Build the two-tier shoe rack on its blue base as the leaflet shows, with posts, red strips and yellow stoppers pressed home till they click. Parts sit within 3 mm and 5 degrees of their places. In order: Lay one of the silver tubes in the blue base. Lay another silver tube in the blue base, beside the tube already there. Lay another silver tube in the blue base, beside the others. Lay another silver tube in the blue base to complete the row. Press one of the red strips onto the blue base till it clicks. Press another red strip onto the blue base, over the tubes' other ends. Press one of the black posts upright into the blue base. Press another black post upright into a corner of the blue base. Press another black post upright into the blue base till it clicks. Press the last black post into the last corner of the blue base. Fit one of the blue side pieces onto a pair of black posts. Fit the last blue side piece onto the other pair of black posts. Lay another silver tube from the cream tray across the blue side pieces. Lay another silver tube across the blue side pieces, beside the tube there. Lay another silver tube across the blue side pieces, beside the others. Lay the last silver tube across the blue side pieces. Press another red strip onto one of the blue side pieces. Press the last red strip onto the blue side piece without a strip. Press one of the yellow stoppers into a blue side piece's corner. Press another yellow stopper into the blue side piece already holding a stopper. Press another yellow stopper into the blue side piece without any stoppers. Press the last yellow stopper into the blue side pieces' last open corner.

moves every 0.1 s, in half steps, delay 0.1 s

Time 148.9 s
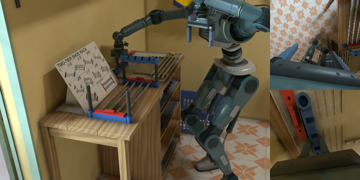C524 R464689757500600501593500464028e529612786 L570610610500600500431500572110e627573565

hold
R500480500
R500458500
R500436500
R501420498e505462516
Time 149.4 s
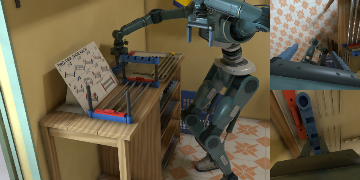C524 R464683757500600501593500464027e530609788 L570610610500600500431500572110e627573565

R500410500e504460514
R500408500e501462509
R500408500e500462506
R500408500
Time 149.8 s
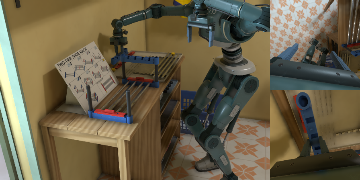C524 R464663757500600500593501464027e530600791 L570610610500600500431500572110e627573565

R500410500
R500416500
R498438499
R498458499
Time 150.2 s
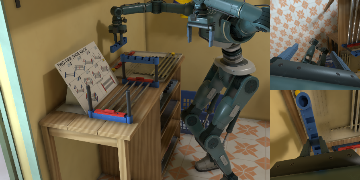C524 R464644757500600500593500464027e530594791 L570610610500600500431500572110e627573565

R500480500
hold
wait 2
B500501500
B501503498
